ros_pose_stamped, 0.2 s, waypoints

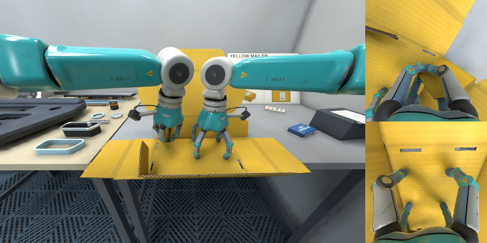R 472 -80 835, 0 0 -100, -71 70 0, 95, tips 0 -54 123, 56 0 123, 0 55 123, -55 0 123. L 490 54 853, 17 16 -97, 25 95 20, 2, tips 0 7 123, 6 0 122, 0 -8 124, -8 0 121. Base. Head 0 29. Camera 164 1 1089, 88 0 -48, 0 -100 0
right_pose: {position: {x: 0.4716, y: -0.0800, z: 0.8345}, orientation: {x: 0.386, y: -0.923, z: -0.002, w: 0.001}}
right_gripper: {position: 0.0954}
right_thumb: {thumb_x: 0.0000, thumb_y: -0.0542, thumb_z: 0.1232}
right_index: {index_x: 0.0562, index_y: 0.0000, index_z: 0.1230}
right_middle: {middle_x: 0.0000, middle_y: 0.0546, middle_z: 0.1229}
right_ring: {ring_x: -0.0548, ring_y: 0.0000, ring_z: 0.1228}
left_pose: {position: {x: 0.4899, y: 0.0539, z: 0.8535}, orientation: {x: 0.135, y: 0.984, z: 0.094, w: 0.074}}
left_gripper: {position: 0.0019}
left_thumb: {thumb_x: 0.0000, thumb_y: 0.0070, thumb_z: 0.1235}
left_index: {index_x: 0.0057, index_y: 0.0000, index_z: 0.1221}
left_middle: {middle_x: 0.0000, middle_y: -0.0082, middle_z: 0.1236}
left_ring: {ring_x: -0.0078, ring_y: 0.0000, ring_z: 0.1210}
base: {forward: 0.0000, left: 0.0000, turn_left: 0.000}
head: {pan: 0.001, tilt: 0.500}

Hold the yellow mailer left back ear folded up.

right_pose: {position: {x: 0.4724, y: -0.0815, z: 0.8213}, orientation: {x: 0.380, y: -0.925, z: -0.003, w: -0.001}}
right_gripper: {position: 0.0937}
right_thumb: {thumb_x: 0.0000, thumb_y: -0.0549, thumb_z: 0.1233}
right_index: {index_x: 0.0464, index_y: 0.0000, index_z: 0.1250}
right_middle: {middle_x: 0.0000, middle_y: 0.0530, middle_z: 0.1232}
right_ring: {ring_x: -0.0584, ring_y: 0.0000, ring_z: 0.1233}
left_pose: {position: {x: 0.4890, y: 0.0421, z: 0.8337}, orientation: {x: 0.055, y: 0.993, z: 0.057, w: 0.083}}
left_gripper: {position: 0.0000}
left_thumb: {thumb_x: 0.0000, thumb_y: -0.0201, thumb_z: 0.1037}
left_index: {index_x: -0.0253, index_y: 0.0000, index_z: 0.0942}
left_middle: {middle_x: 0.0000, middle_y: 0.0258, middle_z: 0.0934}
left_ring: {ring_x: 0.0218, ring_y: 0.0000, ring_z: 0.0963}
head: {pan: -0.001, tilt: 0.500}
